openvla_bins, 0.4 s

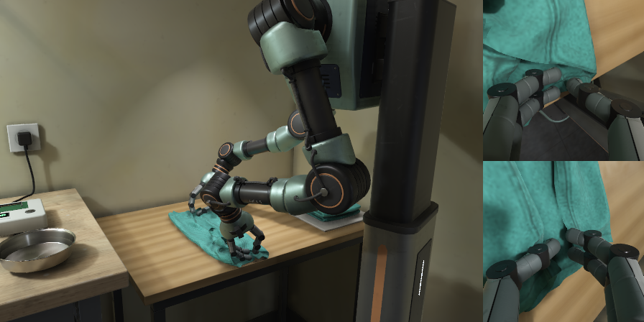R -158 175 1350, -51 85 -14, -82 -53 -23, 6, tips 0 -12 145, 12 11 147, -12 12 147. L 26 250 1055, 35 76 55, 91 -42 1, 6, tips 0 12 145, 12 -10 146, -12 -11 146. Base. Camera 520, 1 -97 -24

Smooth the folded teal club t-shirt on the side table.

133 115 130 128 128 128 88 128 111 126 128 139 128 128 139 128 126 101 122 129 129 130 73 128 140 128 128 116 129 128 116 128 128 128 128
